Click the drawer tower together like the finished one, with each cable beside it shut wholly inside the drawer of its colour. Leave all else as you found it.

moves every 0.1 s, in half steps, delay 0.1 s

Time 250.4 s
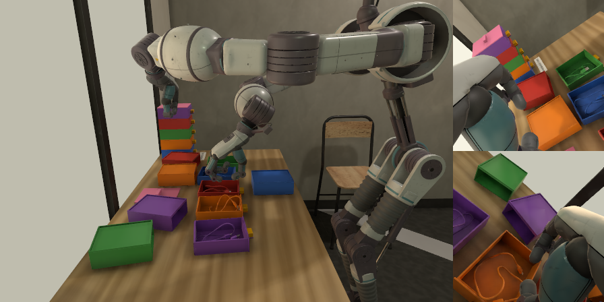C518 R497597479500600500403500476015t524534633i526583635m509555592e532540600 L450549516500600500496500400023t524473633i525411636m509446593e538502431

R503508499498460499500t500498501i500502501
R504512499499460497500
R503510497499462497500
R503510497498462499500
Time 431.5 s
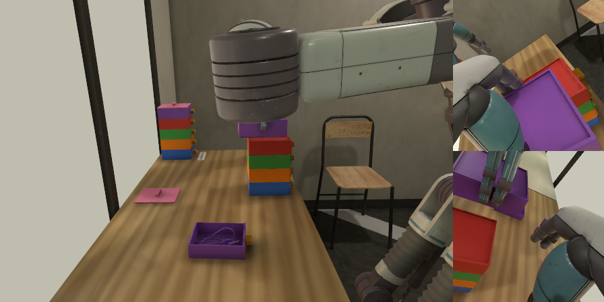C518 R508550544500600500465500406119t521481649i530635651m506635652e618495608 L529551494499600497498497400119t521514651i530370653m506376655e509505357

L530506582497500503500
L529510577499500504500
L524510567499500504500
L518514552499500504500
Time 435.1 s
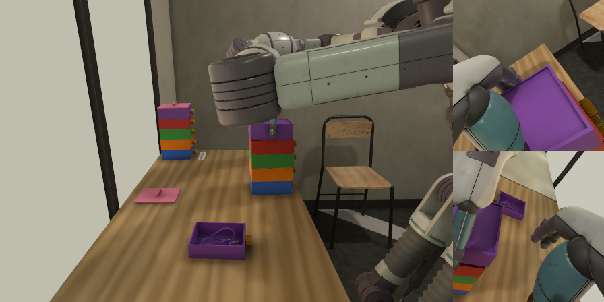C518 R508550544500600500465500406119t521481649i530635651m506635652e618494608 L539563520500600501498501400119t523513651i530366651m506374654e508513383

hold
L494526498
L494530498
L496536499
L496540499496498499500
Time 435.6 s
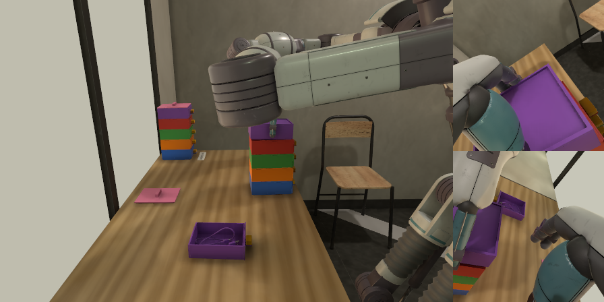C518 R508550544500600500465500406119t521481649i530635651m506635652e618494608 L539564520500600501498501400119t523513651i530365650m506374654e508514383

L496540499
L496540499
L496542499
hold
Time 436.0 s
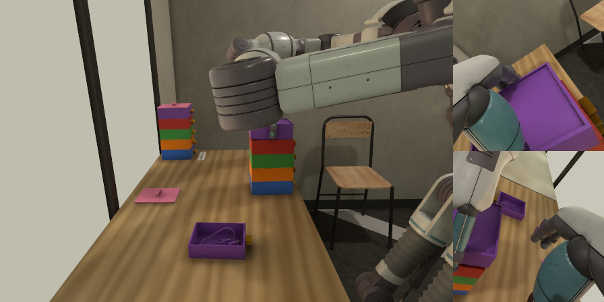C518 R508550544500600500465500406119t521481649i530635651m506635652e618494608 L539565520501600502498502400119t522514651i530362649m506373653e508515382

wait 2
L496540501
L496544501
L496546499
hold
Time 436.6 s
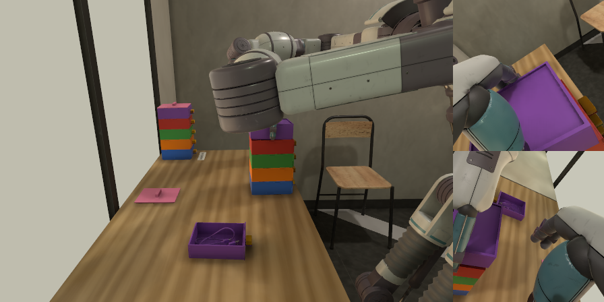C518 R508550544500600500465500406119t521481649i530635651m506635652e618494608 L539566520501600502498502400119t522514651i530361648m506373653e508516382

L496546501
L496546501
hold
L496546501
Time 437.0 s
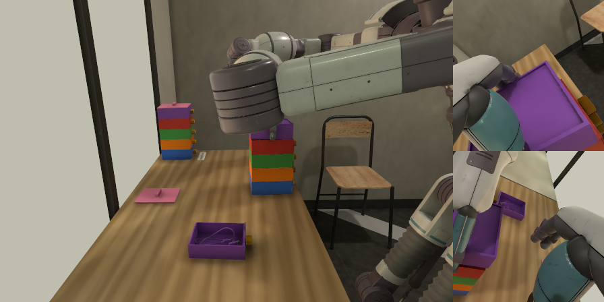C518 R508550544500600500465500406119t521481649i530635651m506635652e618494608 L539566520501600503498503400119t522514651i530359648m506372653e508516382

hold
hold
L496546501
L496548501
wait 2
L496548501
hold
L496550499
hold
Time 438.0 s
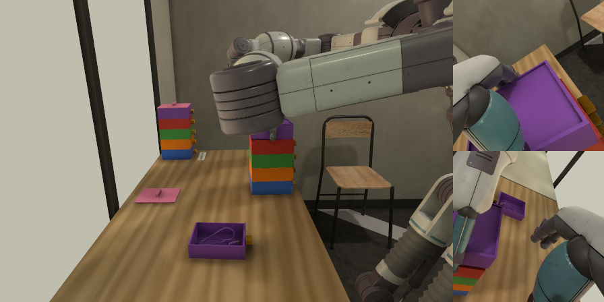C518 R508549544500600500465500406119t521481649i530635651m506635652e618494608 L539566520501600503499503400119t522514651i530358647m506372653e508517382

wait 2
L496536501
L496524501
L496514501
L496502501
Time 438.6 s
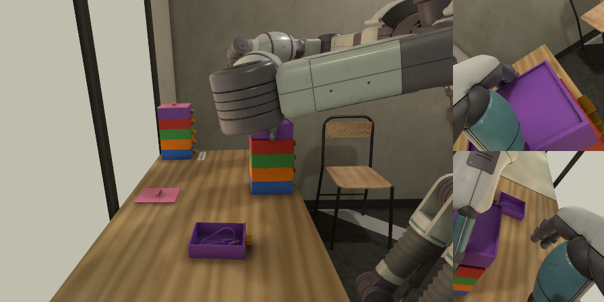C518 R508550544500600500465500406119t521481649i530635651m506635652e618494608 L539566520501600503499503400119t523514650i530359647m506372653e508517382

L497492501
L497484501
hold
L500494500497500501500i499512505
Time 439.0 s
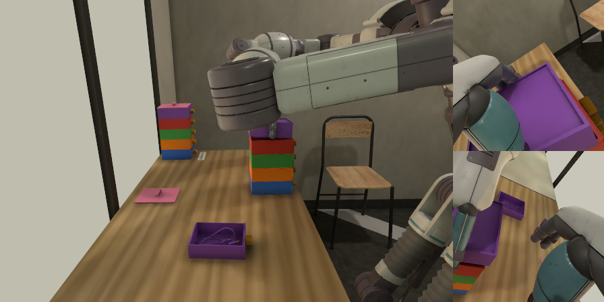C518 R508550544500600500465500406119t521481649i530635651m506635652e618494608 L539564520501600500499500400119t523514651i531361649m506373654e508515383

hold
hold
hold
hold
hold
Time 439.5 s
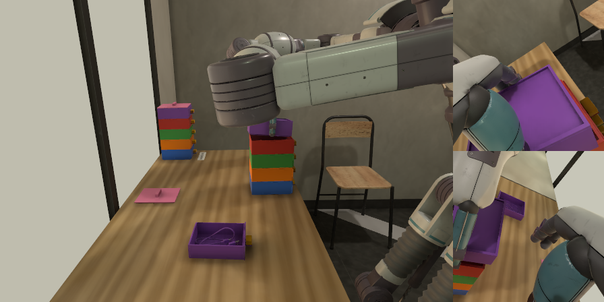C518 R508550544500600500465500406119t521481649i530635651m506635652e618494608 L539563520500600499499499400119t522513651i531360649m506374654e508513384

L500504500
hold
L500504500
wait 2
L500486500
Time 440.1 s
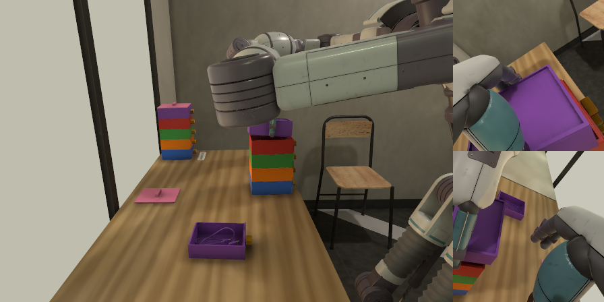C518 R508550544500600500465500406119t521481649i530635651m506635652e618494608 L539563520501600499499499400119t522513651i530360649m506374654e508514383

L499470497
L493466483
L489474463e496478463
L481476437498500499500e497478438
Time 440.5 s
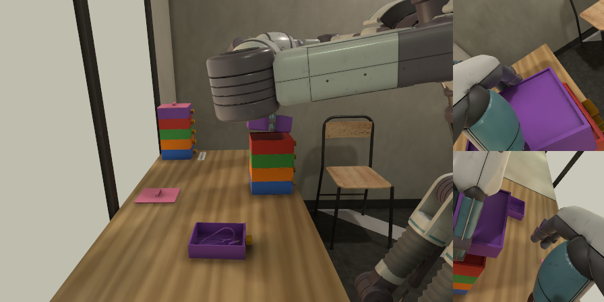C518 R508550545500600500465500406119t521481649i530635651m506635652e618494608 L538558518500600499499499400119t522512651i531361649m506374654e507511382

L474476420e504480419
L469476410497500501500e507482408
L470478406e513484405
L471482408496500499500e516486408
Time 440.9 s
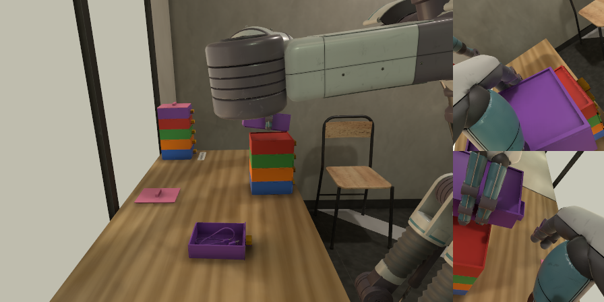C518 R508550544500600500465500406119t521481649i530635651m506635652e618494608 L532553501499600498499498400119t522512652i531361649m505373654e508507367

L471478415e518484413
L478484427496500499500e517488430
L483488444e513490447
L491492470
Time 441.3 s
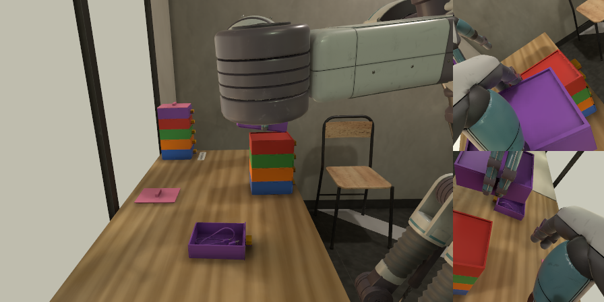C518 R508550544500600500465500406119t521481649i530635651m506635652e618495608 L528549484500600497499497400119t523511652i531361649m505373654e512504348

hold
hold
hold
Lt499494501i498512504m501510501
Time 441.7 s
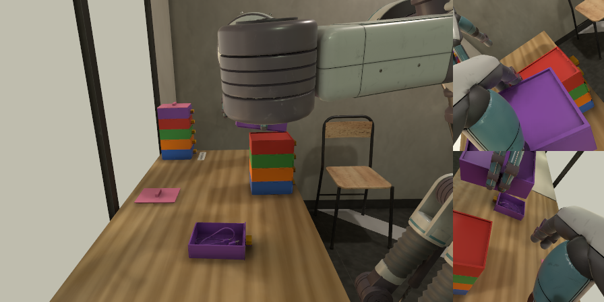C518 R508550544500600500465500406119t521481649i530635651m506635652e618495608 L527549481500600496499496400119t523511652i531361649m505373654e513503345

hold
L499498497
hold
hold
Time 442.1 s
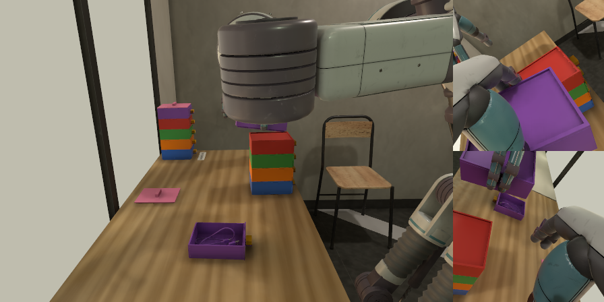C518 R508550544500600500465500406119t521481649i530635651m506635652e618495608 L527548481500600496499496400119t523511652i530361649m505373655e513503345

hold
L509506524504500499500
L517512550509500499500
L525518571512500496500
L528520581515500494500
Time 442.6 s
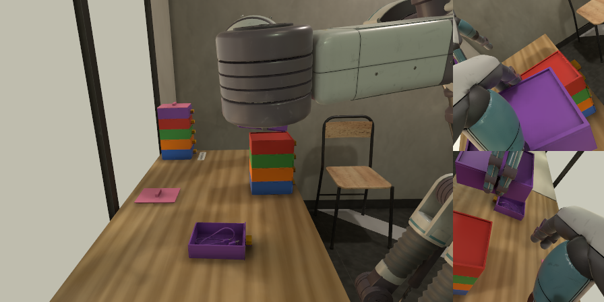C518 R508550544500600500465500406119t521481649i530635651m506635652e618495608 L528549486501600499499499400119t523511652i530361649m505373655e512506348

L529522583516500495500e494542557
L530522582518498497500e496542556
L530520580518498497500e498544556
L530524580516500495500e500552557
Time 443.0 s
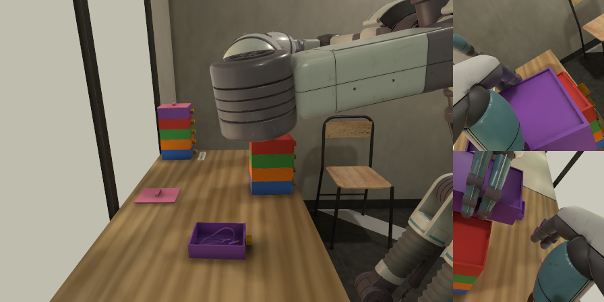C518 R508550544500600500465500406119t521481649i530635651m506635652e618494608 L534553504504599510499510400119t523511652i530361649m505373655e510514361

L525522571514500496500e502548551
L519524557511500497500e506542540
L512530534509498499500t498495501m502511500e508536520
L506532513
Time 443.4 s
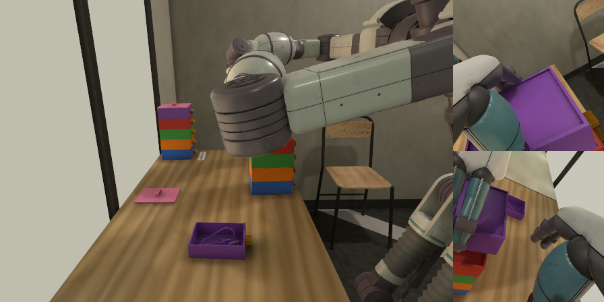C518 R508550544500600500465500406119t521481649i530635651m506635652e618495608 L539558519507598519500519402119t523511652i530361649m505373655e510523372

L504526501
L501516498
L500512500
L500512500
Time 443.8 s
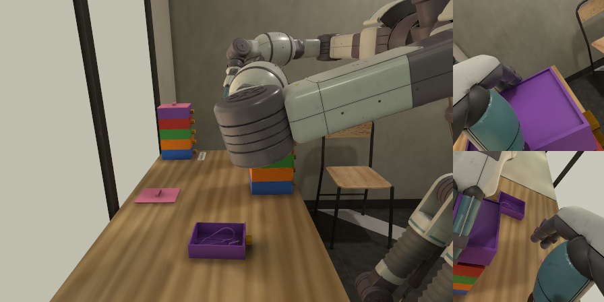C518 R508550544500600500465500406119t521481649i530635651m506635652e618494608 L540563521507597521501521402119t522512652i530362649m506373655e511527372

L503506497
L507502492
L509502490500500500500
L509504490
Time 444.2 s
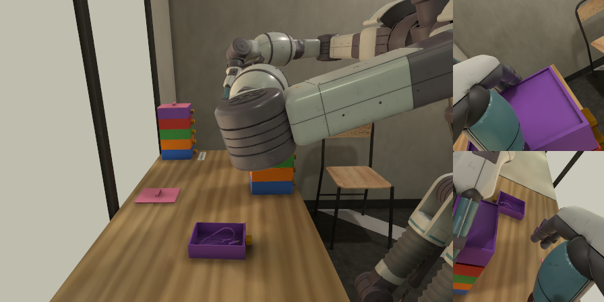C518 R508550544500600500465500406119t521481649i530635651m506635652e618494608 L541565520507597521501521402119t522512652i530362649m506373655e512528372

L506504494497500497500
L503506499495500496500
L499508502495500496500
L497508503496500494500
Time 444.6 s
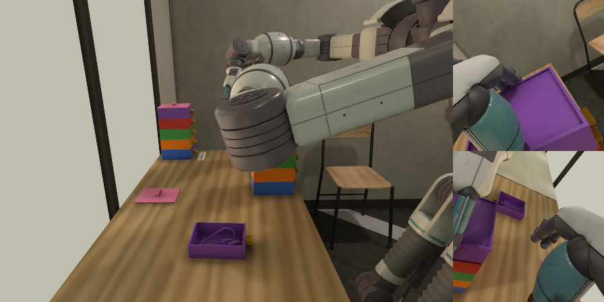C518 R508550544500600500465500406119t521481649i530635651m506635652e618494608 L542565519509598519501519402119t522512652i530362649m506373655e512528371

L496508505
L494508506497500497500
hold
hold
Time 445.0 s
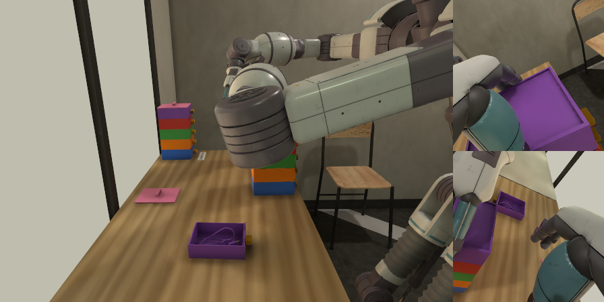C518 R508550544500600500465500406119t521481649i530635651m506635652e618494608 L542566519512598516502516401119t522512652i530362649m507373654e511527373

hold
hold
L497508501
L497514501
L497518501
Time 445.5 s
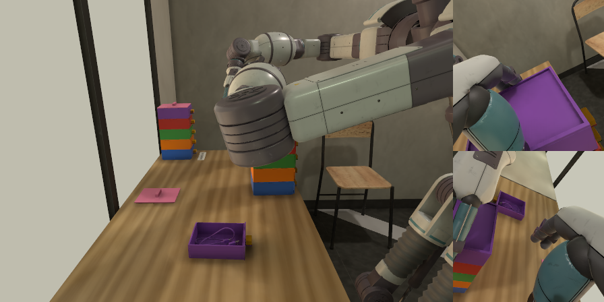C518 R508550544500600500465500406119t521481649i530635651m506635652e618494608 L542566519512598516502516401119t522512652i530362649m507373654e511527373

L497524501
L497528501
L497532501t499493501i499513505m499509501
L496534501
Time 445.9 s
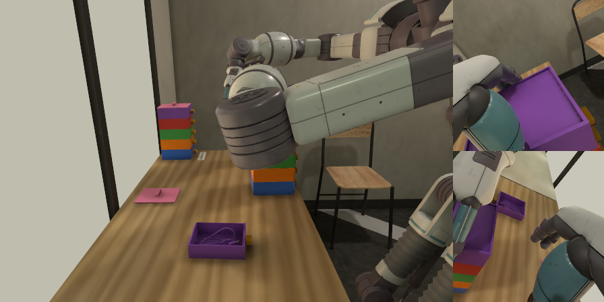C518 R508550544500600500465500406119t521481649i530635651m506635652e618494608 L542567519512598517501517401119t522512652i530360648m507373654e512528373

hold
L497532503
hold
hold
L497520503
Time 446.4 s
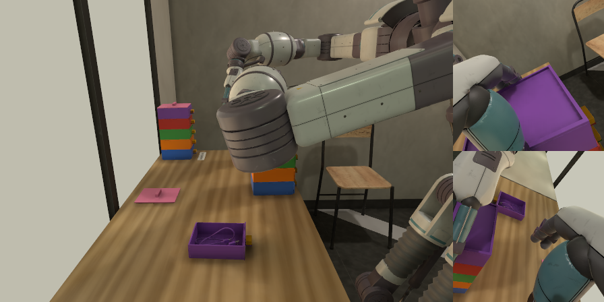C518 R508550544500600500465500406119t521481649i530635651m506635652e618494608 L542567519512598518501518402119t523511652i531358648m506373654e512529373

L497510503t499496501i499512505m500507501
L497502503t500499500i500504501m500503500
L497494503t501500500i500499500m500499500
L497494501t499500500i500499499
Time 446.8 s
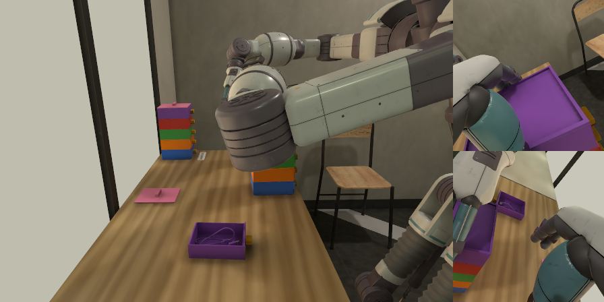C518 R508550544500600500465500406119t521481649i530635651m506635652e618494608 L542567520512598517501517401119t523512652i531359648m506372654e512529373

Lt499501500i500499499
Li500500499m500499500
L500494500t500502500i500497498m500497500
L500472500t500505499i499495497m500494498
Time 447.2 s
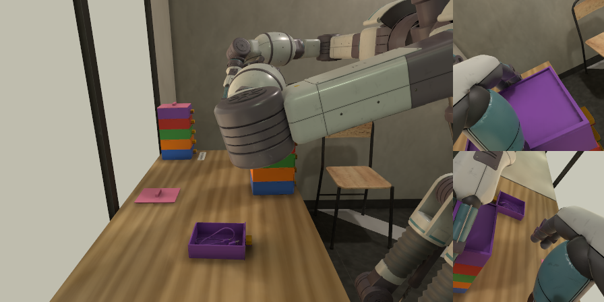C518 R508550544500600500465500406119t521481649i530635651m506635652e618494608 L541566520512598516502516401119t523514651i531357646m506370654e511528373

L498448499t499509496i499496496m500492496
L496432494t499508496i499500498m500495497
L490430484t499503498i500502501m500498499e489450490
L475444454497502501500t499499500i500503502m500501500
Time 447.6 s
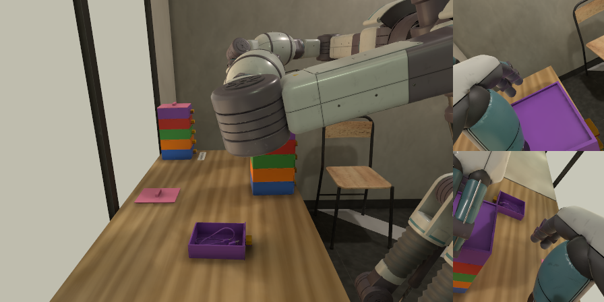C518 R508550544500600500465500406119t521481649i530635651m506635652e618494608 L541555519512598516502516401119t522523648i530354643m506363651e510523374

R504500499 L458464423495504503500t499497501i500504503
R523494493 L450478403495504503500i500504502
R546486488501500498500 L447480398495502503500i500503502
R570480487 L447480398495502503500i500503502e519476405
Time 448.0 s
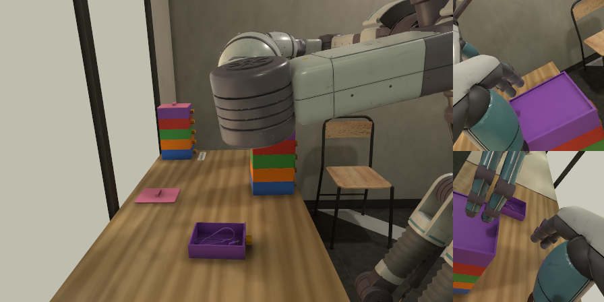C518 R511549544500600500465500406119t521481649i530635651m506635652e620494608 L532547503510599513499513401119t521521648i530358646m506363651e510515361

R585476486501498498500 L449484399492504504500i500503502
R590476483 L449490401492504504500i500503502
R585478484501500498500e572506499 L447502400493504502500i500503502
R570482485501500498500e561510495 L447518398493502502500i500503502
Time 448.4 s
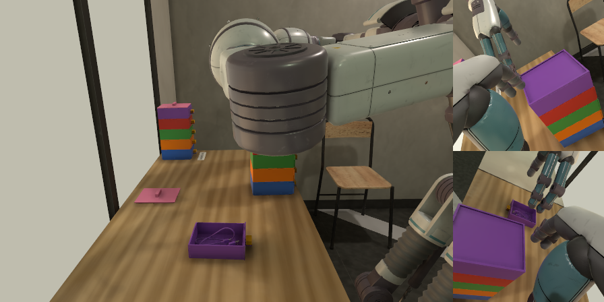C518 R528544541500600501466501406119t521481649i530635651m506635652e634493608 L522544482508599509497510401119t521520649i530361648m506363651e515511341

R552486488e548504495 L447532400493502502500
R529494495 L451546406492502504500
L453560413494504504500
L458570418495504503500e540522442
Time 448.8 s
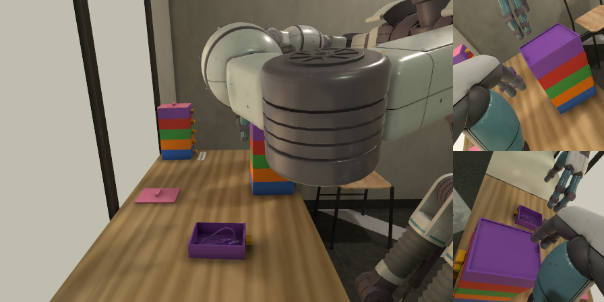C518 R538542539500600502466502406119t521481649i530635651m506635652e645494608 L511551461505600505495506400119t521520649i530364650m506363651e523513324

R498500499501500498500 L459576421495502503500e539522447
L462576424495502503500e539522452
L464578423495502503500e539524458
L462576424495502503500e539520460
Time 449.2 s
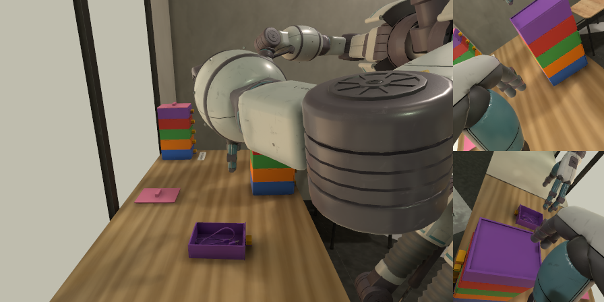C518 R538542539501600502466502406119t521481649i530635651m506635652e644495608 L503567445504600503493503400119t521520649i530364650m506363651e532519313

L462580424495502503500e535522463
L462576424494502504500
L463572427
L470562437497502503500
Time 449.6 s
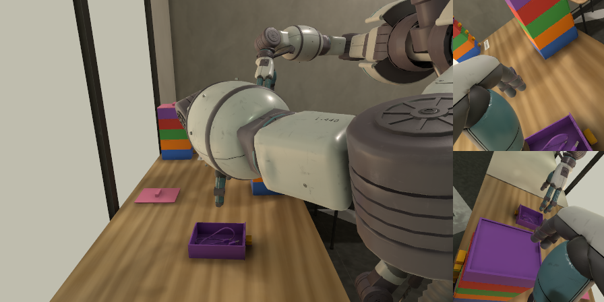C518 R538542539501600502466502406119t521481649i530635651m506635652e644495608 L495583428502600500491500400119t521520649i530364650m506363651e540523305

L478550453497502503500
L486526472
L494508492
hold
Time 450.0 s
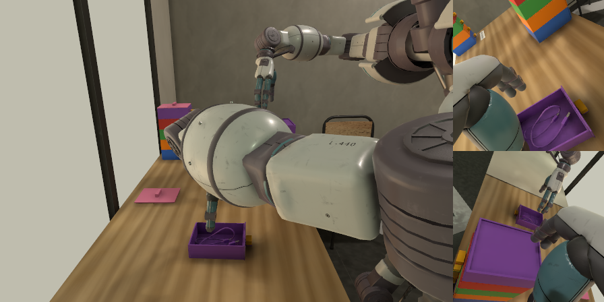C518 R538542539501600502466502406119t521481649i530635651m506635652e644494608 L490591420500600498490499400119t521520649i530364650m506363651e544527301

hold
hold
hold
hold
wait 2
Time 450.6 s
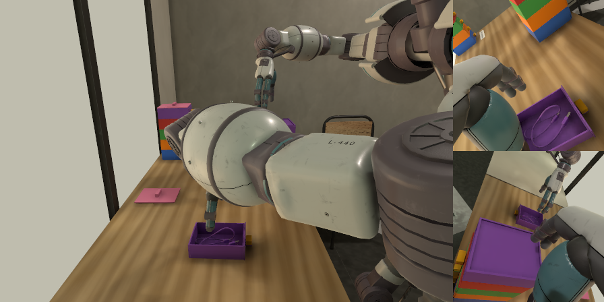C518 R538542539501600502466502406119t521481649i530635651m506635652e644494608 L490591420500600498490498400119t521520649i530364650m506363651e544526301

L509520492
L518540483500498500500e520508485
L525554477503498499500e528514480
R501498498 L523552476504498501500e528516480
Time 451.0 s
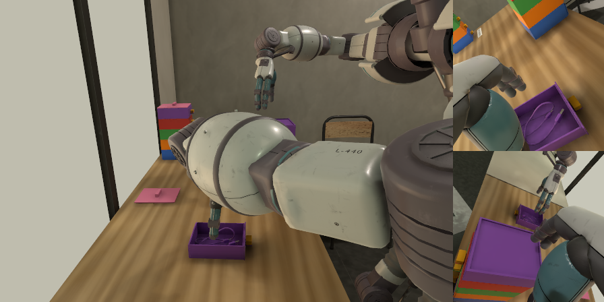C518 R538542539501600502466502406119t521481649i530635651m506635652e644494608 L493596418500600498491498400119t521520649i530364650m506363651e546528300

L518550483e521518486
L511540491
L503530497
L503534499
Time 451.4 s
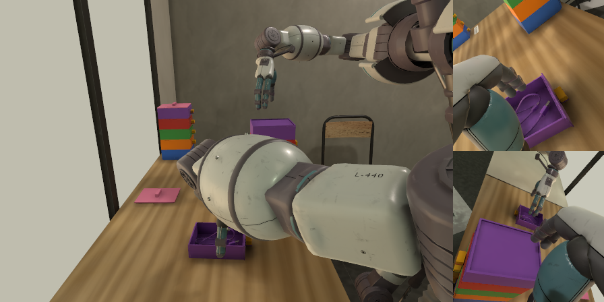C518 R538542539501600502466502406119t521481649i530635651m506635652e644494608 L496606415500600500492500400119t521520649i530364650m506363651e550531297

L500532500
L500534500
L500534500
L500534500
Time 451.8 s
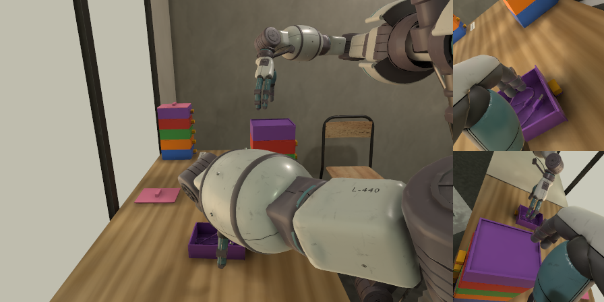C518 R538542539501600502466502406119t521481649i530635651m506635652e644494608 L496613415500600500492500400119t521520649i530364650m506363651e551534298

L500532500
L500532500
L500520500e499502504
hold
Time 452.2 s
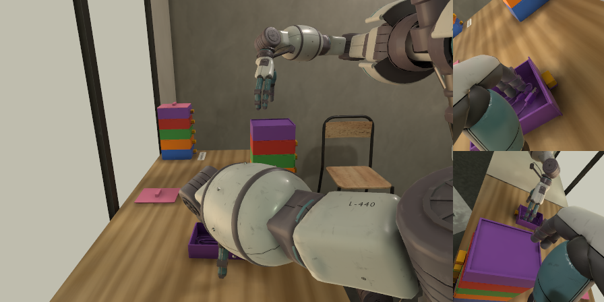C518 R538542539501600502466502406119t521481649i530635651m506635652e644494608 L496619415500600500492500400119t521520649i530364650m506364651e551537299

hold
hold
hold
hold
hold
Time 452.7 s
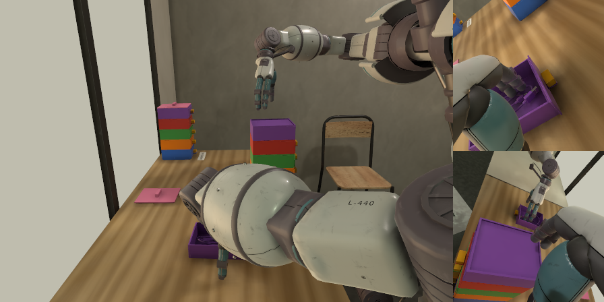C518 R538542539501600502466502406119t521481649i530635651m506635652e644494608 L496620415500600500492500400119t521520649i530364650m506364651e551537300

L500482500
L500462500
L498446499
L500446500
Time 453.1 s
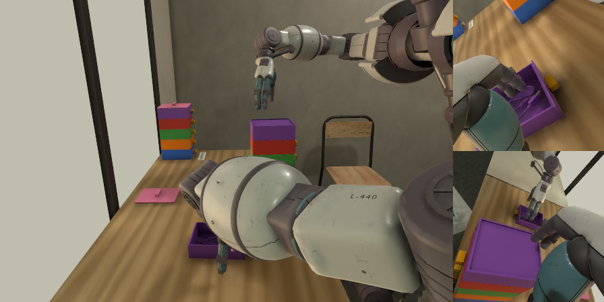C518 R538542539501600502466502406119t521481649i530635651m506635652e644494608 L496614415500600500492500400119t521520649i530364650m506364651e551535299

L497444503
L491446508e487476500
L480446515e479476508
L472448522e473480516
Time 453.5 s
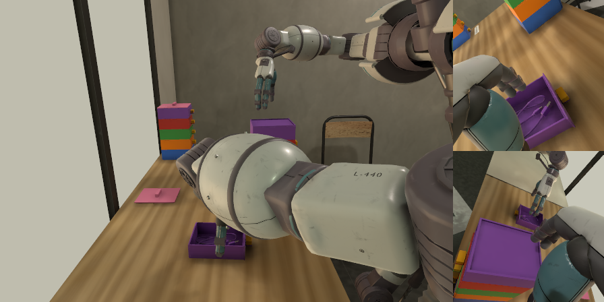C518 R538542539501600502466502406119t521481649i530635651m506635652e644494608 L495603416500600500492500400119t521520649i530364650m506364651e550531298

L473456525501500498500
L477464520
L487482508
L495492503
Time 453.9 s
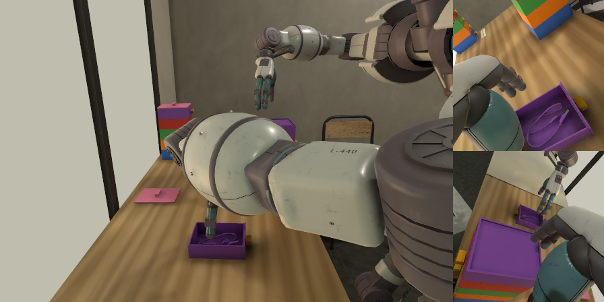C518 R538542539501600502466502406119t521481649i530635651m506635652e644494608 L490594420501600500492500400119t521520649i530364650m506364651e545528301

hold
hold
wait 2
L499500502
hold
